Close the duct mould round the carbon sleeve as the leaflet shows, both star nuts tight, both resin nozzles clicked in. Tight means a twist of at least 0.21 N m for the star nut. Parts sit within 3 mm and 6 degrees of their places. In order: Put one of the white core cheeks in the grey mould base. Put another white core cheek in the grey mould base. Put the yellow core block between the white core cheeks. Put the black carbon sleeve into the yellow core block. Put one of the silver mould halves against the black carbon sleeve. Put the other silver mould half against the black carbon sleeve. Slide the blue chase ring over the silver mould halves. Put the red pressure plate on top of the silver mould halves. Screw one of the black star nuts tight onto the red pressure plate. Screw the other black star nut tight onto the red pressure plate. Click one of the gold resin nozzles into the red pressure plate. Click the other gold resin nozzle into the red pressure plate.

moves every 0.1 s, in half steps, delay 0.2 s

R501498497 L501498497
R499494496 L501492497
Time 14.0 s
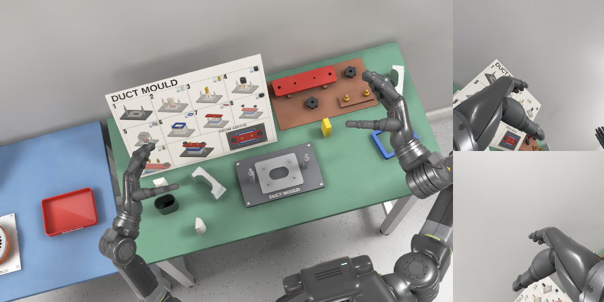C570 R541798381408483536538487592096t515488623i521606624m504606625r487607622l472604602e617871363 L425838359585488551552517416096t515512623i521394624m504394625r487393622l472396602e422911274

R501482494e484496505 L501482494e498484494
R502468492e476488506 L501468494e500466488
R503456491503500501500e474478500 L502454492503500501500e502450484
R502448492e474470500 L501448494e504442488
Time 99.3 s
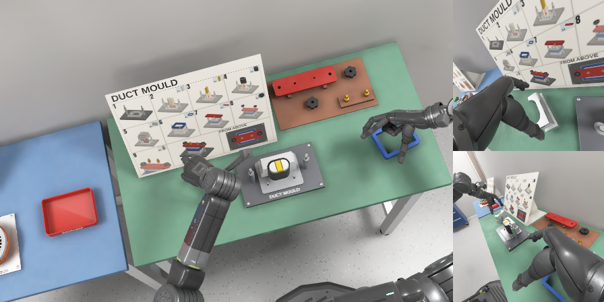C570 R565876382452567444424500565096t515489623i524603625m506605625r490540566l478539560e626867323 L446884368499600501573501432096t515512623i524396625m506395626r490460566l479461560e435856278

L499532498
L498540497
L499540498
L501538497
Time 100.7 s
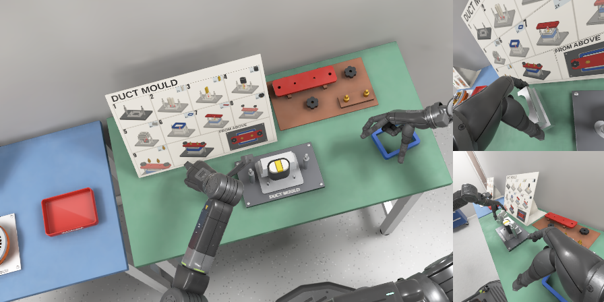C570 R564876382452567444424500565096t515489623i524603625m506605625r490540566l478539560e626867323 L446896368499600501573501432096t515512623i523394624m506395626r490460566l479461560e437860276

Li500498500m500504500
Lt500497501m500504500
Lm500504500
Lm500504499
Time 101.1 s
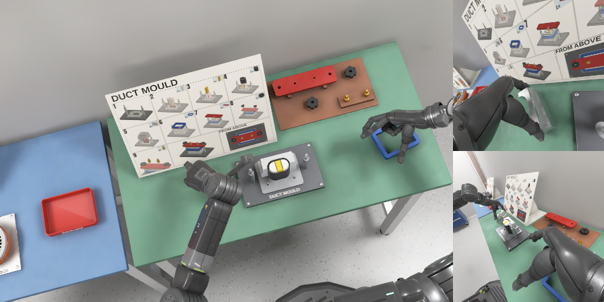C570 R564876382452567444424500565096t515489623i524603625m506605625r490540566l478539560e626867323 L446896368499600501574501432096t514512622i523397625m506399626r490460566l479461560e437860276

Lm500504500
Lt501492502i500504501m500502500
Lt501490503r500500498l500500499
Lt501490503m500502500l500500498
Lm500503500r500500498
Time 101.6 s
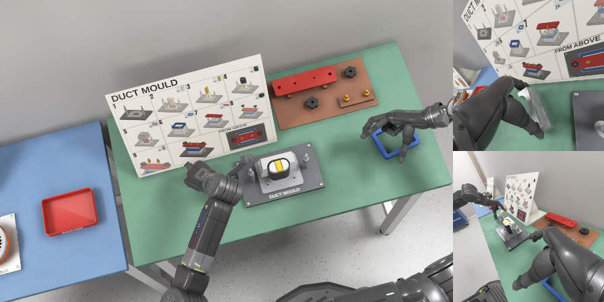C570 R564876382452567444424500565096t515489623i524603625m506605625r490540566l478539560e626867323 L446896368499600501573501432095t514510623i523397625m506403625r490460566l479461560e437860276

Lr500500498
Lt500492502l501499499
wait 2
Lt499491502i500503501m500503500
Lt499490502m500504500l500500499
Lt499489502i500504501m500505500r500499499
Lt500488502m500506500
Lt499488502i500505501m500507500r500499499l500500499
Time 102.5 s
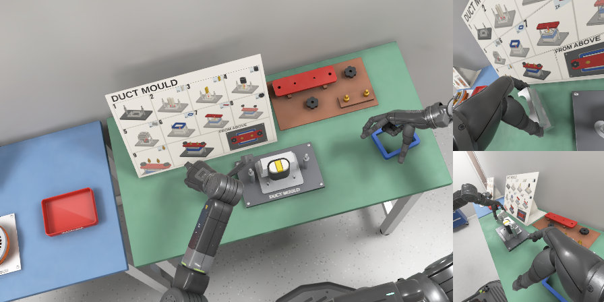C570 R564876382452567444424500565096t515489623i524603625m506605625r490540566l478539560e626867323 L446896368499600501574501432091t515506625i523398626m506403625r490460563l479460557e437860276

hold
Lt499487502i500505501m500509500r500500499l500500499
L499494498t499485502
L499490498t500483502i500506501m500512500r500500499l500500499
L499480498t500482502i500506502r500500499
L499468498t500481502i500507502m500514500
L499460498e491482508
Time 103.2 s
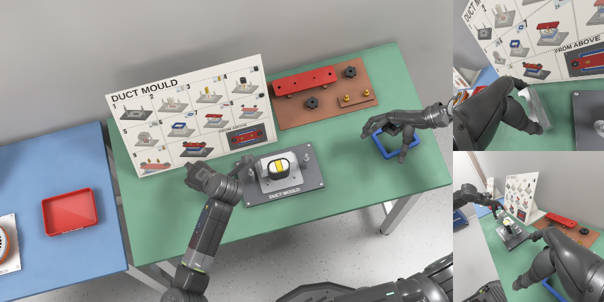C570 R564876382452567444424500565096t515489623i524603625m506605625r490540566l478539560e626867323 L446896367499600501574501432087t514504625i523401626m506403625r490459561l478460555e437860276

L501460497t500480502i499511502m500515500r499499499l500499499
L499472498t500478502m500515499
Lt500477502i499511502m500516499r500499498
Lt500475502l501500499
